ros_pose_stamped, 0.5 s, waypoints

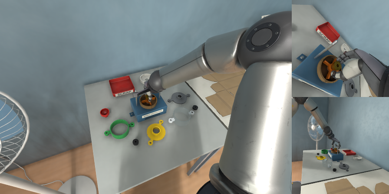R 525 -211 103, 0 0 -100, 98 -18 -1, 33, tips 13 17 104, 20 63 106, 5 62 105, -8 34 55. Base. Head -22 48. Camera 124 -32 581, 62 -26 -74, -38 -92 0
pose: {position: {x: 0.5254, y: -0.2113, z: 0.1034}, orientation: {x: -0.768, y: -0.640, z: 0.001, w: 0.003}}
gripper: {position: 0.0330}
thumb: {thumb_x: 0.0125, thumb_y: 0.0167, thumb_z: 0.1042}
index: {index_x: 0.0204, index_y: 0.0626, index_z: 0.1057}
middle: {middle_x: 0.0050, middle_y: 0.0622, middle_z: 0.1055}
ring: {ring_x: -0.0082, ring_y: 0.0337, ring_z: 0.0550}
base: {forward: 0.0000, left: 0.0000, turn_left: 0.000}
head: {pan: -0.390, tilt: 0.832}

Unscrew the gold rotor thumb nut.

pose: {position: {x: 0.5262, y: -0.2094, z: 0.1034}, orientation: {x: -0.948, y: -0.318, z: -0.001, w: 0.001}}
gripper: {position: 0.0334}
thumb: {thumb_x: 0.0126, thumb_y: 0.0162, thumb_z: 0.1043}
index: {index_x: 0.0201, index_y: 0.0631, index_z: 0.1057}
middle: {middle_x: 0.0049, middle_y: 0.0629, middle_z: 0.1055}
ring: {ring_x: -0.0082, ring_y: 0.0343, ring_z: 0.0544}
base: {forward: 0.0000, left: -0.0001, turn_left: -0.001}
head: {pan: -0.388, tilt: 0.832}
